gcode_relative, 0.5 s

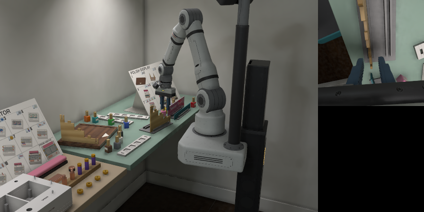R 370 -279 109, 0 1 -100, 96 -29 0, 28. Camera -242 1734 807, 29 -90 -31, -95 -31 1

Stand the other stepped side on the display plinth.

G91 G1 X-3.3 Y-2.7 Z-11.1 A0.0 B0.0 C0.3 S28.4
